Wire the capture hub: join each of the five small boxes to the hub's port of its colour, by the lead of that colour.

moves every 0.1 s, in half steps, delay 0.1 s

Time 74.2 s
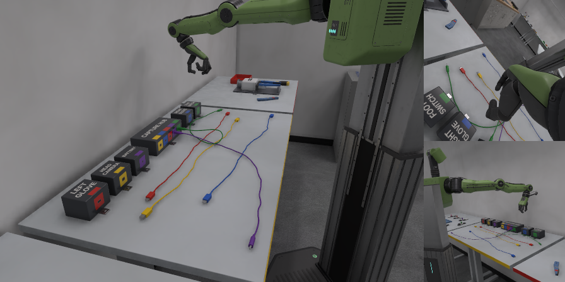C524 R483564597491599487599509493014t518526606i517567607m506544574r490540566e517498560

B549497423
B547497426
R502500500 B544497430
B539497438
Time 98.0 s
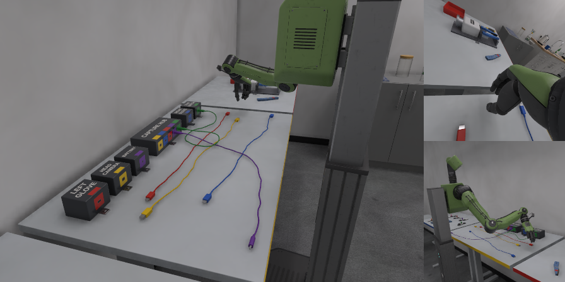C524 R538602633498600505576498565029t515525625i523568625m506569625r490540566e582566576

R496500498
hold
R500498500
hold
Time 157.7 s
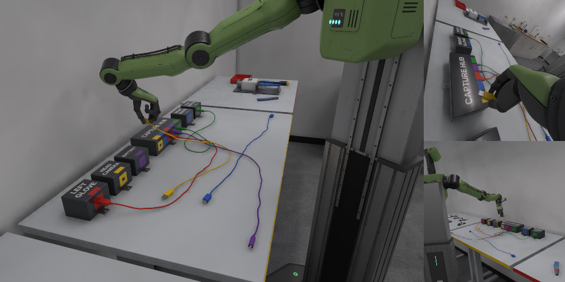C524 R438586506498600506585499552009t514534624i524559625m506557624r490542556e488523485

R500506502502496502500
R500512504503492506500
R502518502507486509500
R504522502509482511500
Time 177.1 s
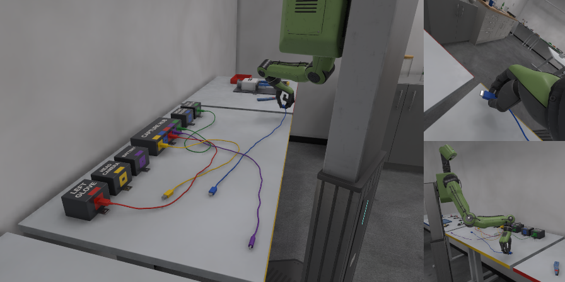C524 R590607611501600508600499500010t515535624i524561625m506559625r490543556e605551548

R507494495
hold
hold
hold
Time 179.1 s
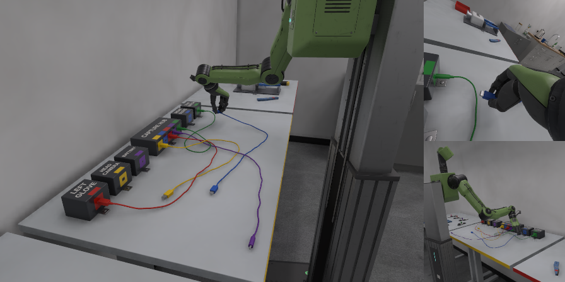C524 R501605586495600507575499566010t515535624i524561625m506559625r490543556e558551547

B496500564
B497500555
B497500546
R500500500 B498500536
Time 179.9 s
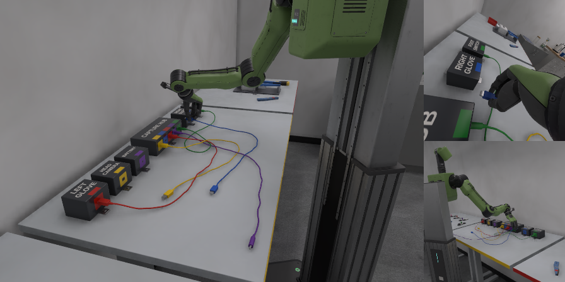C524 R474605564494600506557499582010t515535624i524561625m506559625r490543556e536551538

hold
hold
hold
R504492515502498498500
R512486534507496495500
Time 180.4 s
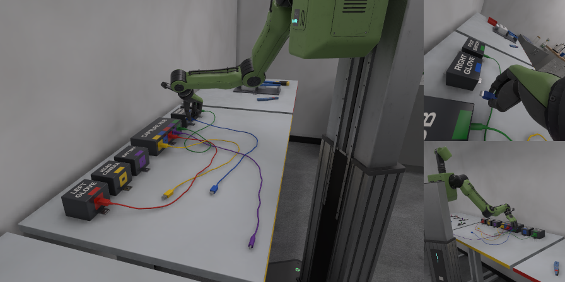C524 R475605564494600506558498582010t515535624i524561625m506559625r490543556e537551538

R524496553509492491500
R535514564509490489500
R535530562507492491500
R529534551505494494500
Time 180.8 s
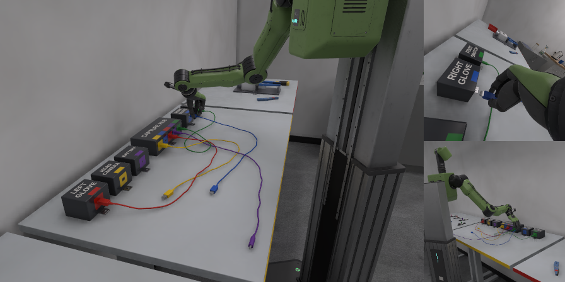C524 R479605574499599511553491584010t515535624i524561625m506559625r490543556e540548542

R512532534500496496500
R498522520498496500500
R489512509
R494504503498500500500
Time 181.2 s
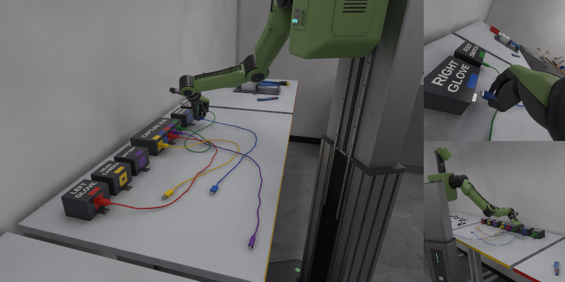C524 R483612582501599512550489586010t515535624i524561625m506559625r490543556e540548544

R498500502
R500498500500500500500
hold
hold
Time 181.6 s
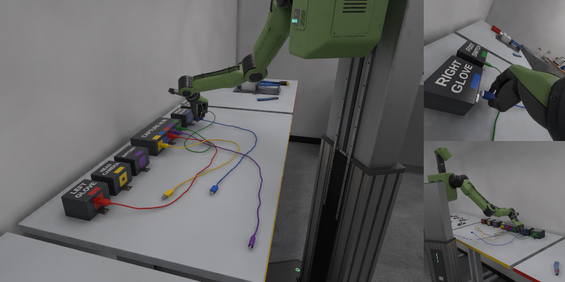C524 R482612582501599511550490586010t515535624i524561625m506559625r490543556e539548544

hold
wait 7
R494500503
R489500507498500500500
R487500507
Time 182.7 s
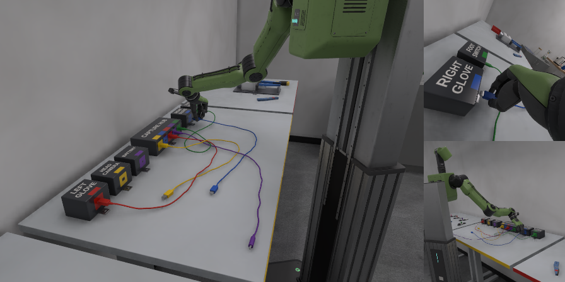C524 R481612583501599511550490586010t515535624i524561625m506559625r490543556e539547544

R489498507
R491498505
R492498503500498500500
R492500501498500500500
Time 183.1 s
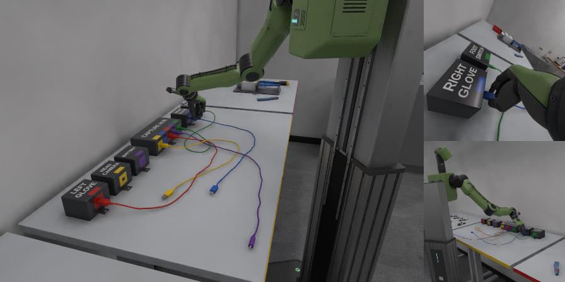C524 R479612584501600510550491586010t515535624i524561625m506559625r490543556e536547543

R488500503498500502500
R486498502
R484498500
R484498500
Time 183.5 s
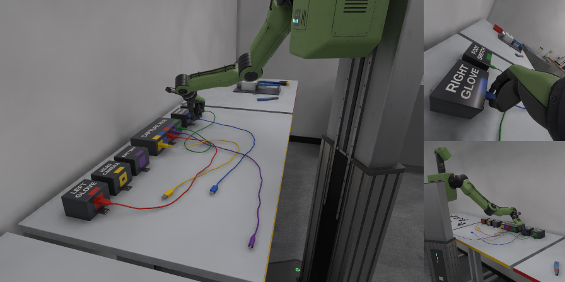C524 R478612585501600508550492586010t514536624i524561625m506559625r490543556e535546543

R486498500500498502500
R486498498
hold
hold
R484498500t504519493i498489496m500490496
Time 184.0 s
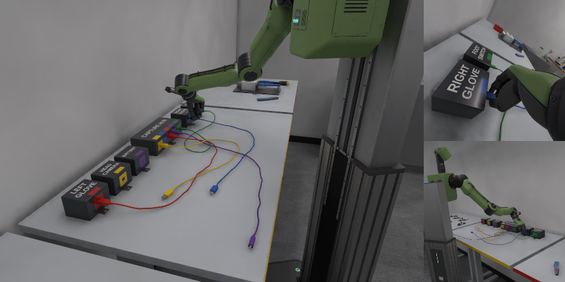C524 R478612584501600508550492586009t513536623i524561625m505560625r490543556e534546543

R480498500498498502500
R478496502
R476496501500498504500
R474496503499498506500
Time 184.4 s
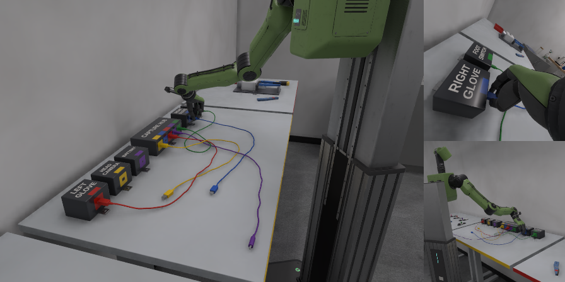C524 R477612584502600507550493586009t513537623i524562626m505560625r490543556e533546542

R470496503
hold
hold
R476496501500498504500t505519493i498487496m501488495
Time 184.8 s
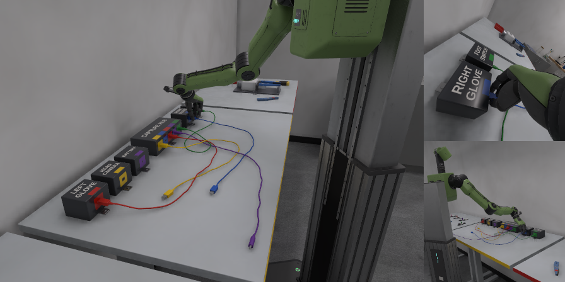C524 R476612585501600506550494586009t513537623i524562626m505561626r490543556e531546542

R472496501t505520492
R470496501499496506500i498486495m501488494
R468496503499496506500t505521492
hold
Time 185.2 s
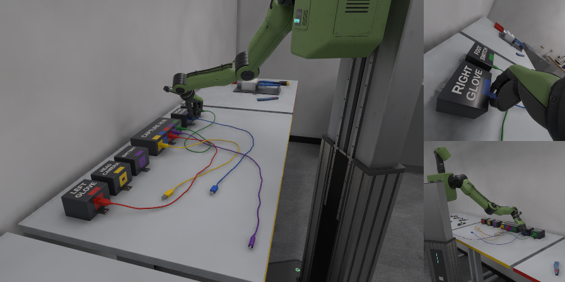C524 R476612585502600506550494586009t513538623i524562626m505561626r490543556e531546542

hold
R480496502502496504500
R492496501504496504500
R502498500506496503500
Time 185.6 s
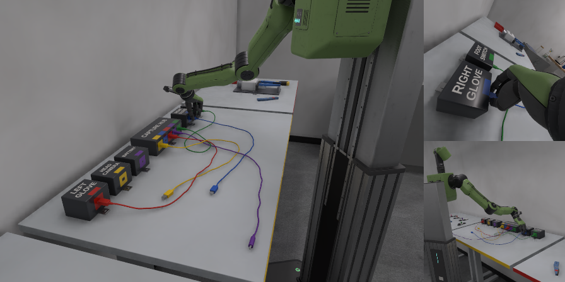C524 R476612585502600506551494586009t513538623i524562626m505562626r490543556e531546542

R506498499
R508498499502500500500t503513495i498490497m500492497r500499502
Rt501500499i498499499m500500499r500498506
R504500498500500500500t500490501i499504500m500506500r500499507
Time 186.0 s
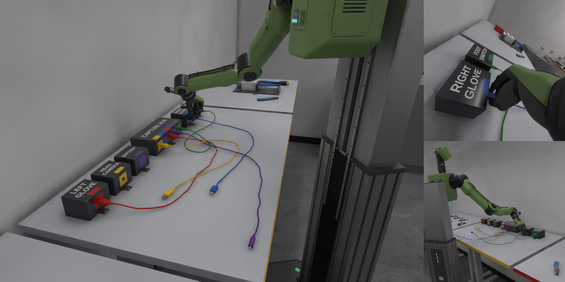C524 R477612585501600509549492587009t515537624i525562626m507561625r490542556e534546543

Rt500489501i499505500m500507500r500500507
Rt500489501i500505500m500507501r500499505
Rt500495500i500502500m500503500
Rt500499500m499500500r500499502
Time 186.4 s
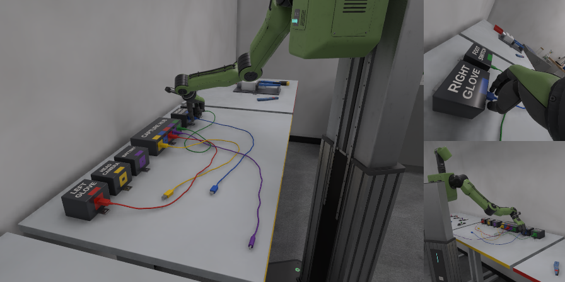C524 R477612585501600509549492587025t515527625i524567626m507567625r490541564e535546543

R500500500500500500500t500501500m500499500
R508498497502500500500
R517498494502500498500
R519498494502500498500
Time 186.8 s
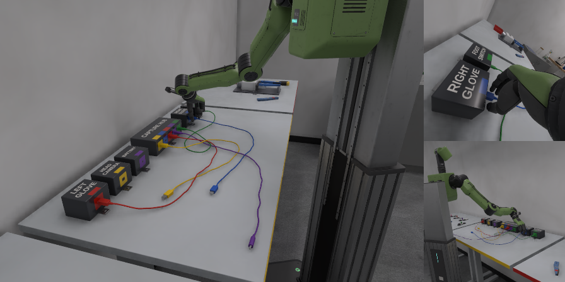C524 R478612585501600509550492586027t515526625i524567626m506567625r490540566e535546543

R515500496
R506500497502500500500
hold
hold
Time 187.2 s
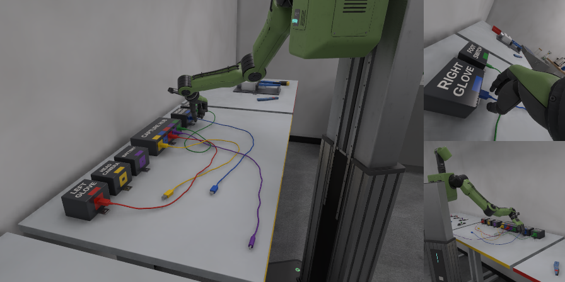C524 R481612584502599511549490586026t515526625i524567626m507567625r490540566e538547544

R500482498502500498500t500499500i500501500m500501500
R502464496504498496500
R508454485505494494500
R511456471503488494500m500501500
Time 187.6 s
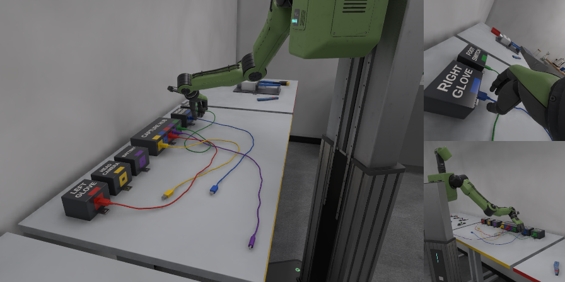C524 R481609583503599512549488586028t515525625i524568626m507568625r490540566e539546545

R512472463499486494500
R512490465497486494500
R507500477496490496500
hold
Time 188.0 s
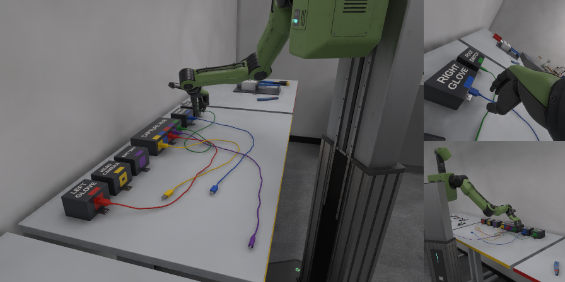C524 R484602577506599513540486590028t515525625i524568626m507569625r490540566e544547546

hold
hold
hold
hold
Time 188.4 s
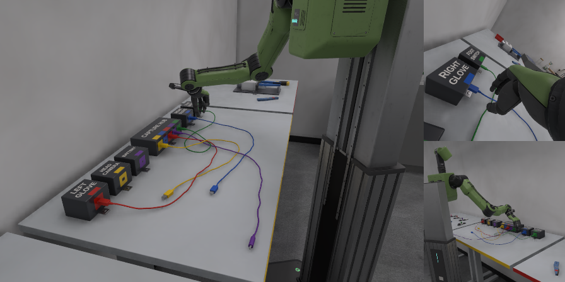C524 R484603576506599512539486591028t515525625i524568626m507569625r490540566e545547546

B499500502
B496500508
B492500516
B488500525
B484499534
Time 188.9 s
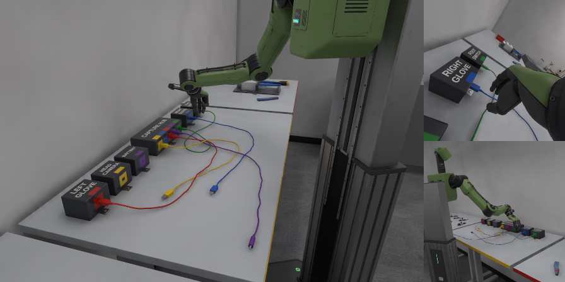C524 R483603574506599512537486592029t515525625i524568626m507569625r490540566e544547546

B479499542
R500500498 B475499549
B472499555
B469498562
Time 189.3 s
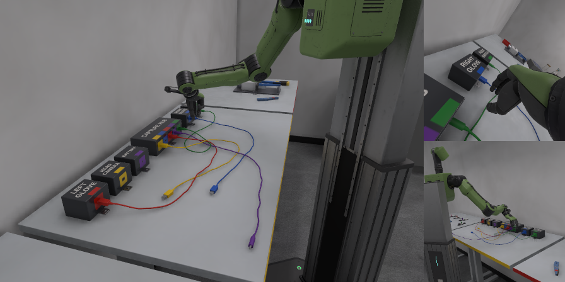C524 R478603563505599513526486596029t515525625i524568626m507569625r490540566e542547542

R500498498 B466498569
B463497573
R500500500500498500500 B461497577
R500500500 B459497580
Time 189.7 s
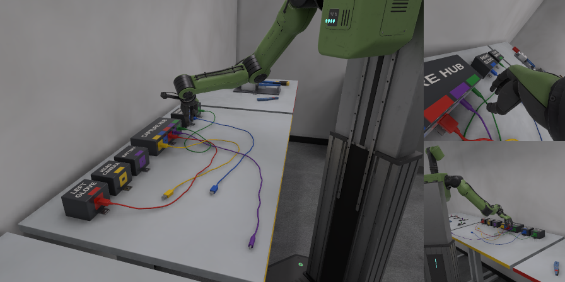C524 R472603544502599513507487599029t515525625i524568626m507569625r490540566e539547536

B458497583
B457496586
B456496587
B456496586
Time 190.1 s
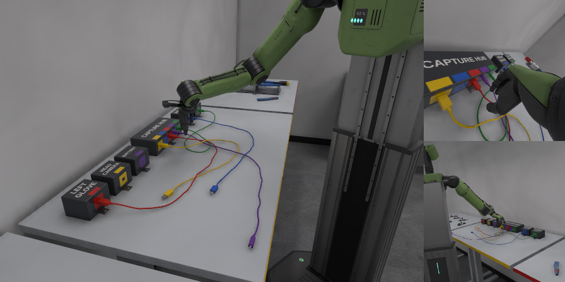C524 R471603520499599513483487598029t515525625i524568626m507569625r490540566e538547528

B456496585
R500500500 B457496584
B458497581
B460497578
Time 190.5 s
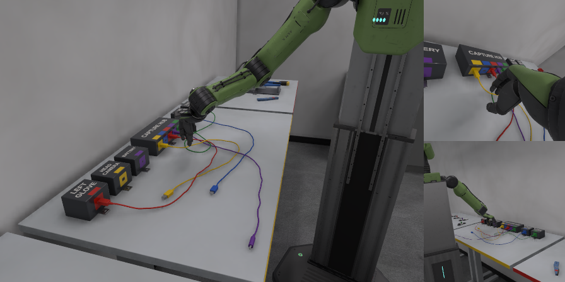C524 R476602494495599513459487590029t515525625i524568626m507569625r490540566e539547519

B462497575
B464497571
B467497564
B471498558
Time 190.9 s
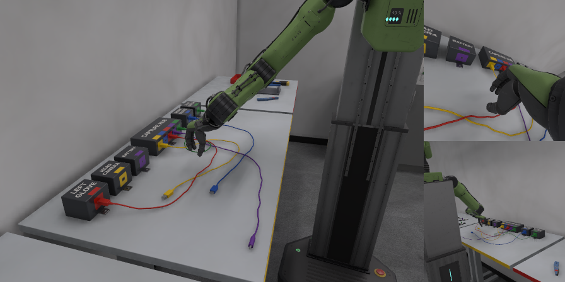C524 R485602474493599511440487579029t515525625i524568626m507569625r490540566e541547512

R500502500 B474498551
R498502500 B477498544
B481499537
R500500500 B485499528
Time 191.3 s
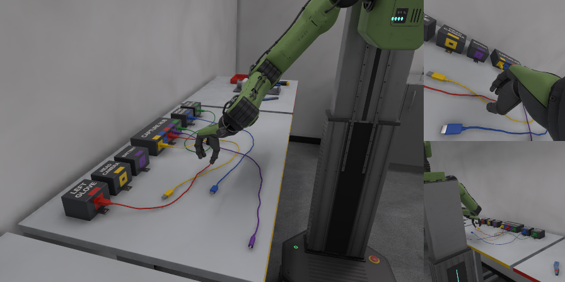C524 R494603461491599510429487569029t515525625i524568626m507569625r490540566e544547507

R500500500 B490499521
R500500500500502500500 B494499515
hold
hold
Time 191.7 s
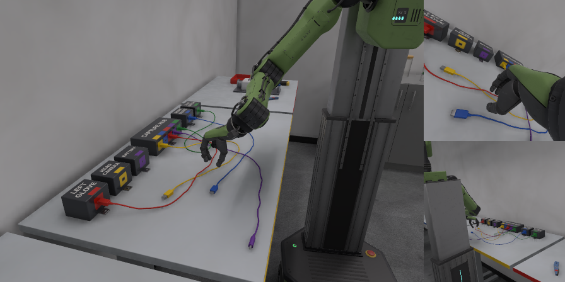C524 R498603457490599509425486565029t515525625i524568626m507569625r490540566e545547506

hold
R500500500
hold
hold
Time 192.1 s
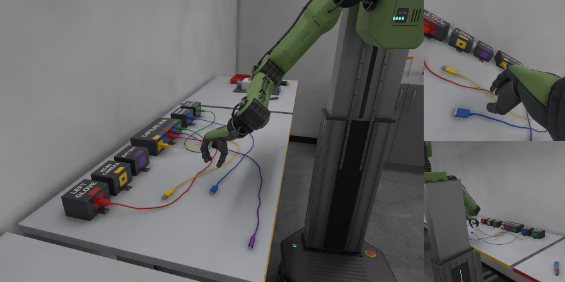C524 R498603456490599510425486565029t515525625i524568626m507569625r490540566e545547505

R503506490496496498500 B500500500
R508512481494490497500
R513518469490484495500
R516522464489480495500
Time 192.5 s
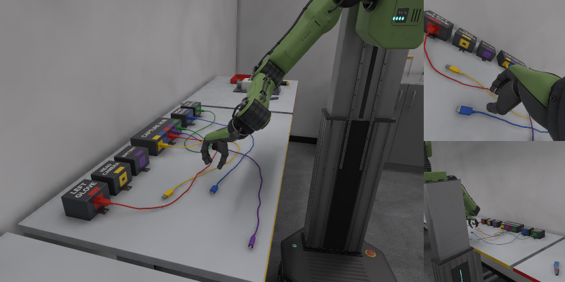C524 R499604454491599507423489562029t515525625i524568626m507569625r490540566e545547505

R514520467490482495500
R511514475492488495500
R507508487496494498500
R503502494
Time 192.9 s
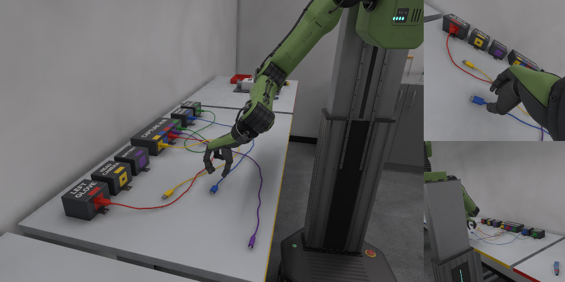C524 R502608448495600500416496553029t515525625i524568626m507569625r490540566e548549505

hold
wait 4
R500502502
hold
hold
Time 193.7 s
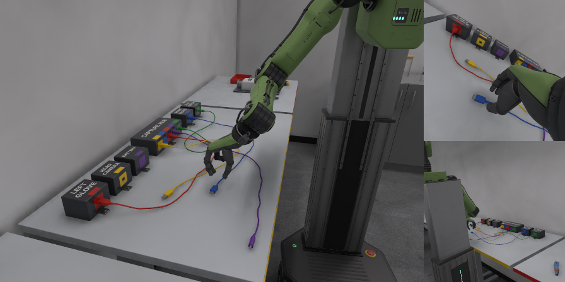C524 R502608447495600499415496553029t515525625i524568626m507569625r490540566e548549505

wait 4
R496512498498502500500
R490526497498502498500
R488540497498502496500
R488546497497502494500
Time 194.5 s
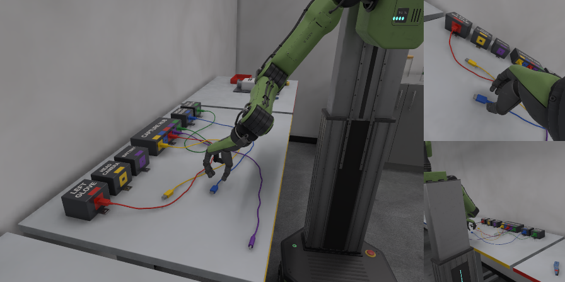C524 R501611447496600498416497554029t515525625i524568626m507569625r490540566e548550504

R494540497
R498528500498502496500
R500512500
hold
